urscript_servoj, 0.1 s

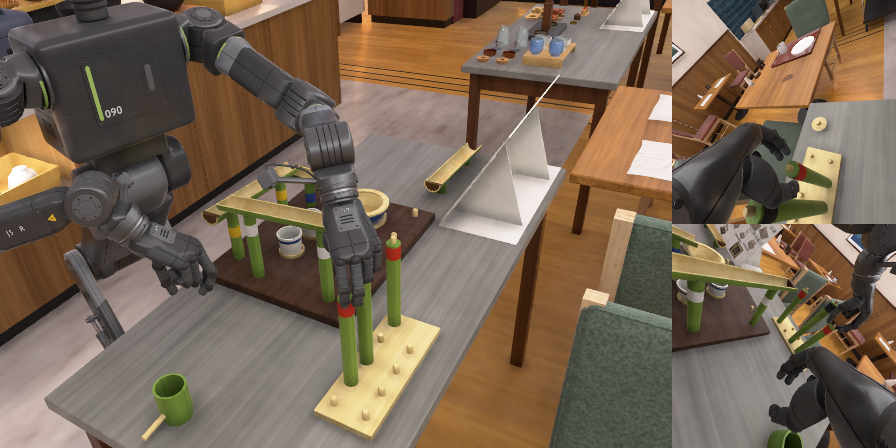R joints 49 50 -57 119 61 -64 10, 419 -128 180, 0 0 -100, 65 76 0, 37, tips 15 21 125, 24 72 126, 6 73 125, -10 41 66, -22 39 59. L joints 71 6 -53 53 48 -66 8, 663 16 220, 0 0 -100, -88 48 0, 37, tips 15 -21 125, 23 -73 125, 7 -73 126, -10 -40 66, -22 -39 60. Torso joints 326. Base. Camera 1198 -459 801, -63 55 -54, 69 72 -6
servoj([0.8610, 0.8691, -0.9911, 2.0696, 1.0572, -1.1225, 0.1767]) # right
rq_move(158) # right
set_thumb([0.015, 0.021, 0.125]) # right
set_index([0.024, 0.072, 0.126]) # right
set_middle([0.006, 0.073, 0.125]) # right
set_ring([-0.010, 0.041, 0.066]) # right
set_little([-0.022, 0.039, 0.059]) # right
servoj([1.2325, 0.1079, -0.9328, 0.9276, 0.8298, -1.1460, 0.1391]) # left
rq_move(157) # left
set_thumb([0.015, -0.021, 0.125]) # left
set_index([0.023, -0.073, 0.125]) # left
set_middle([0.007, -0.073, 0.126]) # left
set_ring([-0.010, -0.040, 0.066]) # left
set_little([-0.022, -0.039, 0.060]) # left
set_torso([0.326])
set_base([0.000, 0.000, 0.0000])

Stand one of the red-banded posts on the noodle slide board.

set_little([-0.021, 0.039, 0.059]) # right
servoj([1.2104, 0.1050, -0.9364, 0.9148, 0.8194, -1.1188, 0.1346]) # left
rq_move(177) # left
set_thumb([0.015, -0.026, 0.124]) # left
set_index([0.023, -0.070, 0.125]) # left
set_middle([0.007, -0.068, 0.125]) # left
set_little([-0.021, -0.039, 0.060]) # left
set_base([0.000, 0.000, -0.0004])
